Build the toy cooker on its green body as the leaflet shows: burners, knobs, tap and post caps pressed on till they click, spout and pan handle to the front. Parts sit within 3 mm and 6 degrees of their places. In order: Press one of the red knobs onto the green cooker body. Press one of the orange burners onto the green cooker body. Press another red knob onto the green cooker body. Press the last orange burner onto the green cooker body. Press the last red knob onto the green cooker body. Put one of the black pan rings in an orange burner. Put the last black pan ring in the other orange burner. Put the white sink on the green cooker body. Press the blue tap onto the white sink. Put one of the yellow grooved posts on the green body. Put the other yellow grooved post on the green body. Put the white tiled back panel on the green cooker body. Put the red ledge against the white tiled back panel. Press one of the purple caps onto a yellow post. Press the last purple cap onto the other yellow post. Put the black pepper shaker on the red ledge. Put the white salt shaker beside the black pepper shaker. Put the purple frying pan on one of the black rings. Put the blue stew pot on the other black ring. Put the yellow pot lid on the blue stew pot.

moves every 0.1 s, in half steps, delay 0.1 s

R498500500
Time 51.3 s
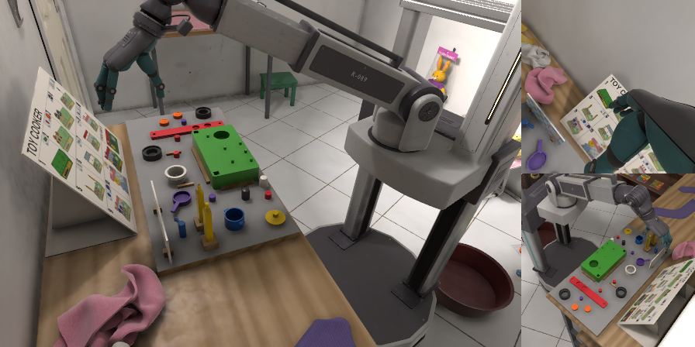C538 R435587420500600500420500440093t515490622i521603619m504605623r487605619l472601598e477547445

hold
Ri501500500r500493502l500498501
Ri502500500m501500500r500464501l501481507
Rm502500500r501442485l504457503
Rm502500500r503440464l509440482
Ri501500500r504463462l509453467
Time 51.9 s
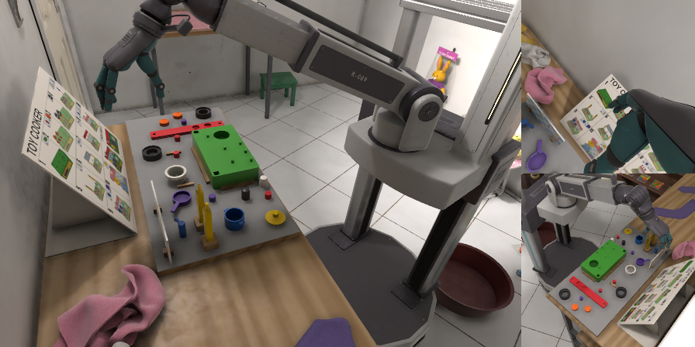C538 R435587420500600500420500440093t515490622i523603619m505605623r487556614l474569605e477547445

Rr503485473
Rr501497492l502495488
Rr500499497l502499498
Rr500500498l501499497 B498498500
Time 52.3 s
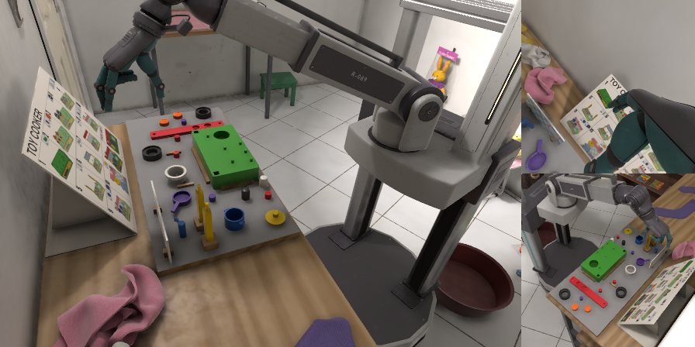C538 R435587420500600500420500440093t515490622i524603619m506605623r491532581l481533574e477547445

Rl501499498 B494492500
Rl501500498 B489484500
Rr500500498l501500499 B483476500
B478469500
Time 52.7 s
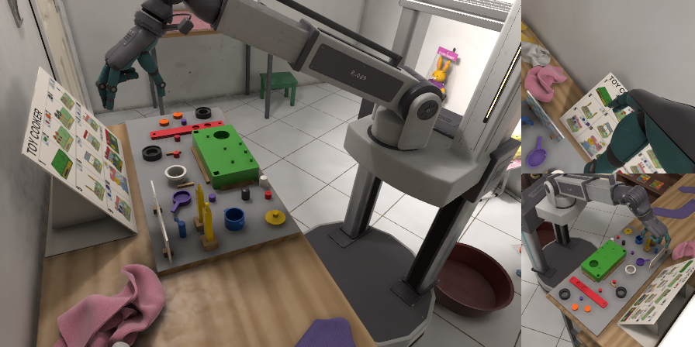C538 R435587424500600500420500440093t515490622i524603619m506605623r491532580l481532572e477547449

B474463500
B470458500
B468455500
B466452500
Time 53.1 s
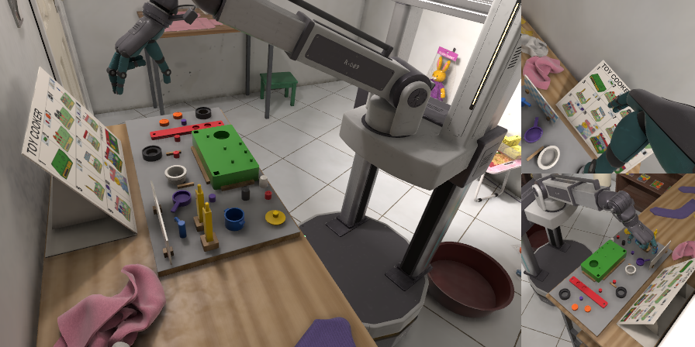C538 R434587443500600500420500440093t515490622i524603619m506605623r491532579l482532571e477547468

B465451500
B465451500
B466453500
B469457500
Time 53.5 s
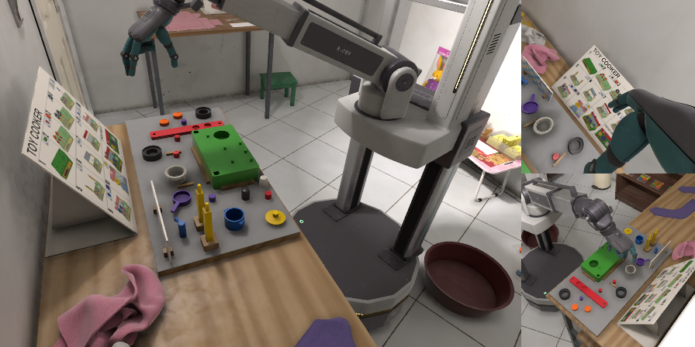C538 R434587468500600500420500440093t515490622i524603619m506605623r491532579l482532571e476547493

B473461500
B477467500
B481474500
B487482499
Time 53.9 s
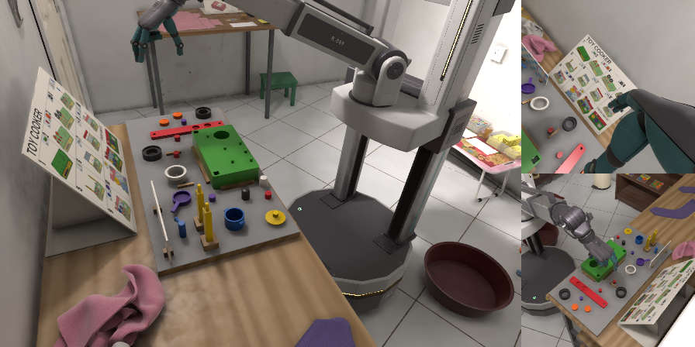C538 R433587488500600500420500440093t515490622i524603619m506605623r491532579l482532571e475547513

B493490500
hold
hold
hold
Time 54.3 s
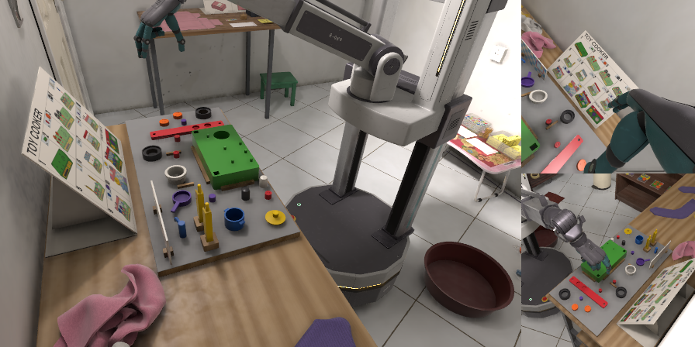C538 R433587494500600500420500440093t515490622i524603619m506605623r491532579l482532571e475547519

R500500500
hold
hold
hold
R498492500e498494500
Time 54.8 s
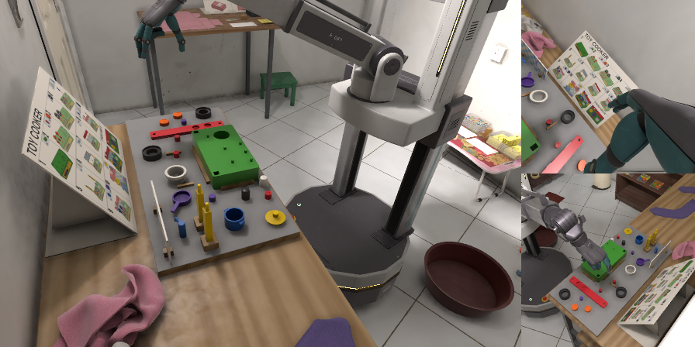C538 R433587494500600500420500440093t515490622i524603619m506605623r491532579l482532571e475547519

R498480500e500478500
R500464500e500464500
R500454500e500452500
R498446498e500446500
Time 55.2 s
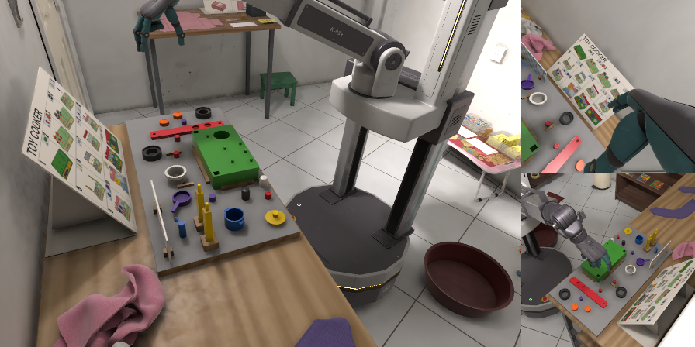C538 R433581494500600500420500440093t515490622i524603619m506605623r491532579l482532571e475543519

R498448498e498450500
R498458500e498460498
R500466500e500466500
R500462500e500462500
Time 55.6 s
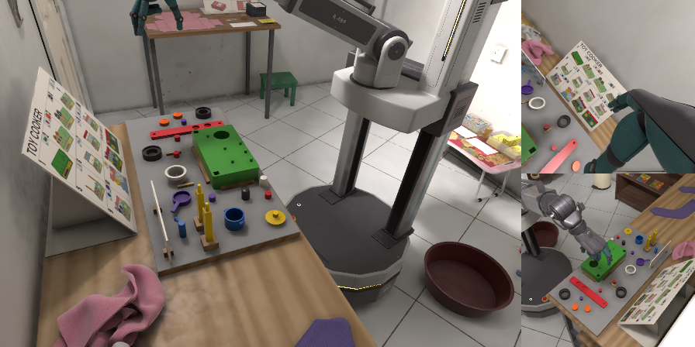C538 R433571494500600500420500440093t515490622i524603619m506605623r491532579l482532571e475533519

R498456500e500456500
R498462500e500460498
R498462498e500460498
R498458498e500456498
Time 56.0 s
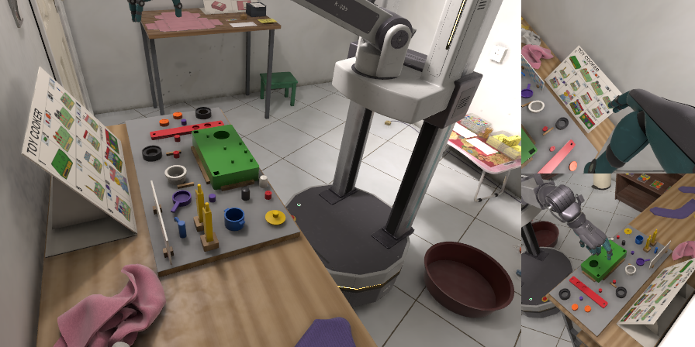C538 R433563494500600500420500440093t515490622i524603619m506605623r491532579l482532571e475524519

R498462500e500460500
R500474500e502472500
R500488500
hold
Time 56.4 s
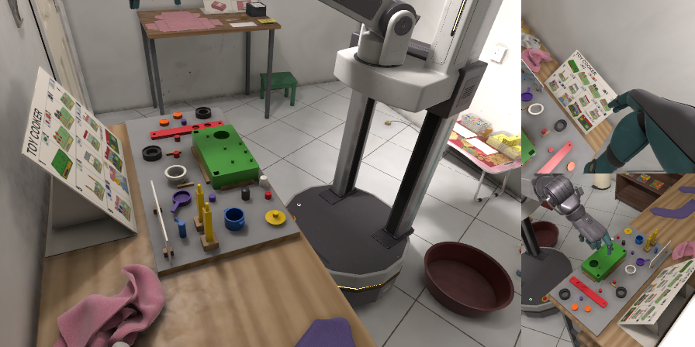C538 R434556494500600500420500440093t515490622i524603619m506605623r491532579l482532571e476516519

hold
hold
hold
R500528496t500502500i500499500m500499500
R502560492500502500500t500505500i500496501m500495500
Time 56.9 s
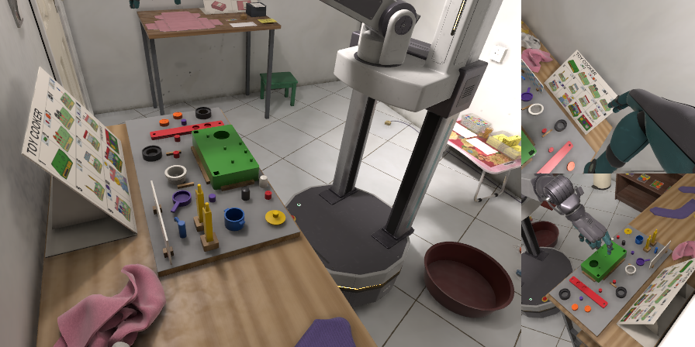C538 R434556494500600500420500440093t515490622i524603619m506605623r491532579l482532571e476516519

R504596490500504500500t500508500i500493502m500492500
R504618490500504500500t500510500i500491503m500490500
R506632490500504500500t500510500i500491503m500489500
R506634490t500511500i500491502m500489500
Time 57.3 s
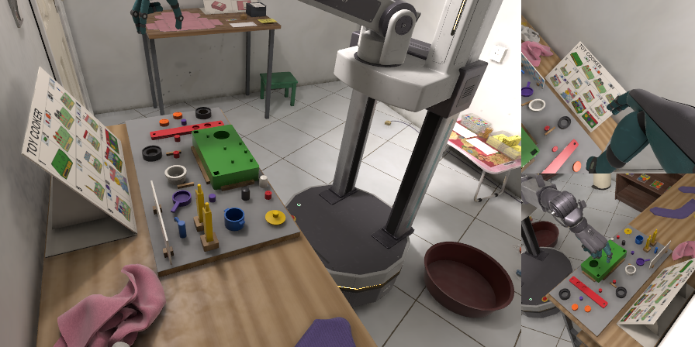C538 R434574493500600500419500442083t515498622i524596621m506597623r491532579l482532571e478532518

R506632488500504500500t500511500i500491501m500489500
R506632490t500509500i500491500m500489500
R506632490500504500500t500507500i500490500m500489500
R504632490t500505500i500490500m500489500
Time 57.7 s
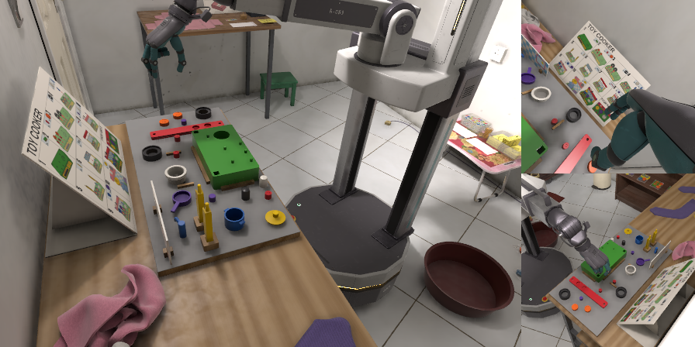C538 R436606490501600500417500444055t515512622i524583623m506581623r491532579l482532571e481562515

R504632490502504500500t500505500i500489500m500495500
R504628492t500506500i500495500m500495500
R504606494t500507500i500496500m500496500
R502578496t500497500m500499500
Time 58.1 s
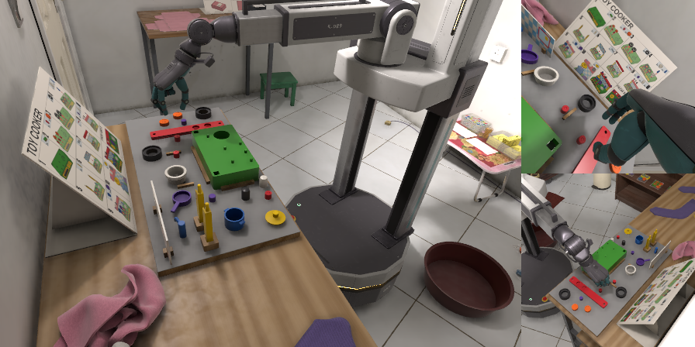C538 R437631489501600500416501445040t515518622i524572623m506573623r491532579l482532571e482579514

R502544498t501509497i499492499m500493498r500499497l501500498
R500514500t500502500i500499500m500499500r500500499l501500500
Rt500502500
Rt500510498i500496499m500496499r500499498l501500499
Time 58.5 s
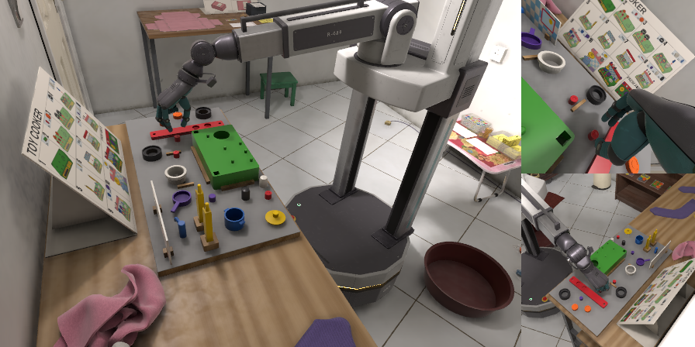C538 R438642488501600500416501446028t516524621i523567623m506568622r491531578l482532570e482588513

R498500500500502500500t499502500i500501500m500501500r500499500l500500501
Rl500500501
R500514500r500500501
R500536500
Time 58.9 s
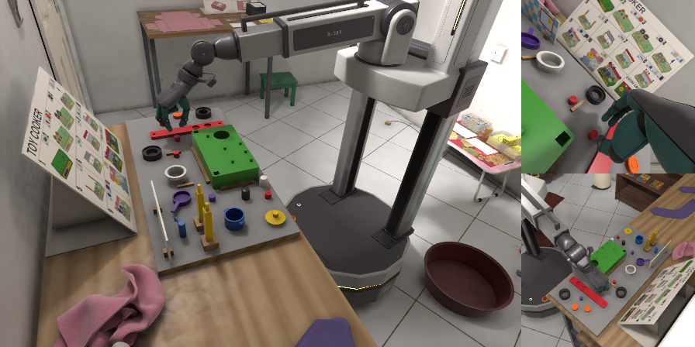C538 R437642488500600500416501446026t515527621i524568623m506569622r492531578l482532570e482588513

R498548500t500503500i500497500m500497500
R498544500t500505500i500495500m500496500
R498528500i500495500m500496500
Rt500504500i500495500m500496500
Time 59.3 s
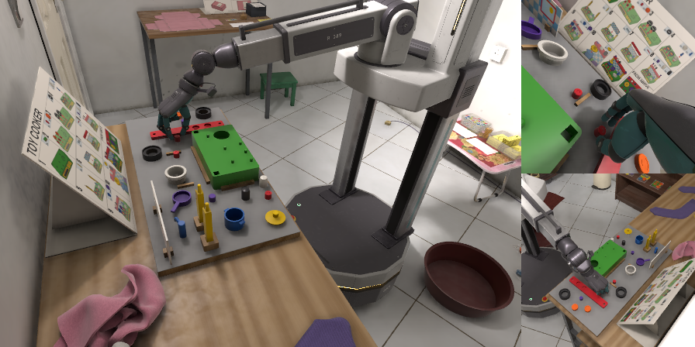C538 R437650488500600500416500446024t515528622i524567623m506567623r492531579l482532571e482595513

R500502500t500503500i500495499m500496500
Rt500503500i500495499m500496500
Rt500504500m500496500
Rt500499500i500503500m500496500
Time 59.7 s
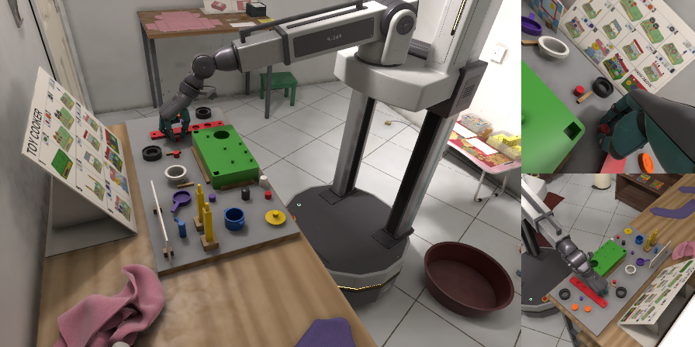C538 R438651488500600500416501446015t515532622i524561622m506562623r492531579l482532571e482596513

Rm500496500
Rm500495500
Ri500503501m500495500
Ri500503501m500495500
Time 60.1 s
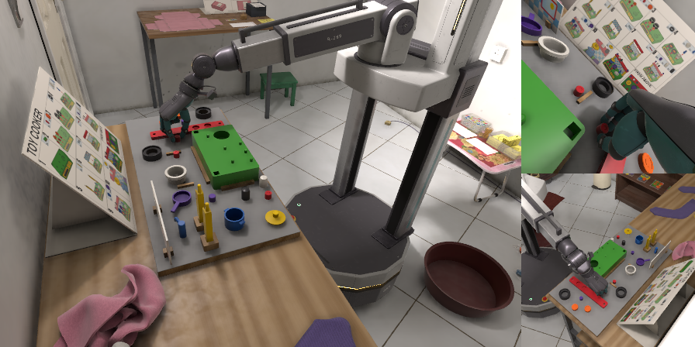C538 R438651488500600500416501446014t515531622i524564622m506557623r492531579l482532571e482596513

Rt500502500i500501500m501500500r500500499
Rt501510498i499495499m500497499r500500498l501500499
Rt500503500i500495499m500498500r500500499l500501500
Rt500504500i500495499
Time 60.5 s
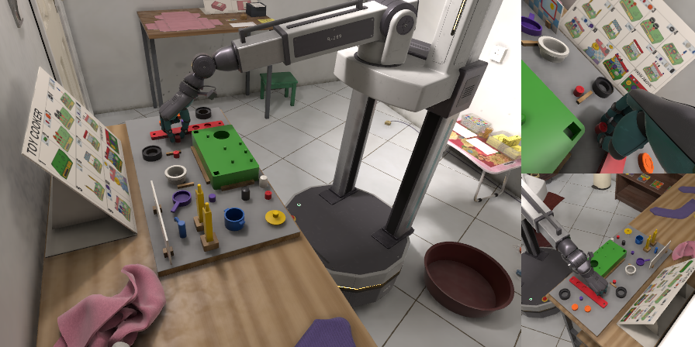C538 R438651488500600500416500446010t515534622i524565623m506553623r492531578l482532570e482596513

Rt501504499i500498500m500499499
Rt502512495i499496499m500496497r500499496l501499497
Rt503517493i498492498m499494496l502499496
Rt502514494i498490497r500499496
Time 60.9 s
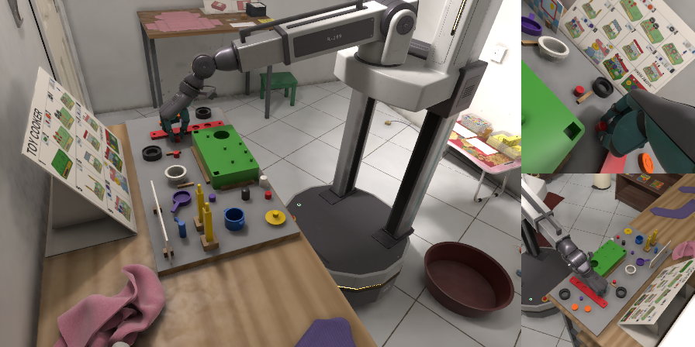C538 R438651488500600500416500446005t515537621i524564623m506550621r492531577l481532570e482596513

R500498498i498488497m499495498r500499496l502500496
R502474498500498500500r500499496l502500496
R508446496500494500500r500499496l501499496
R534428486500478500500r500499496l501499496
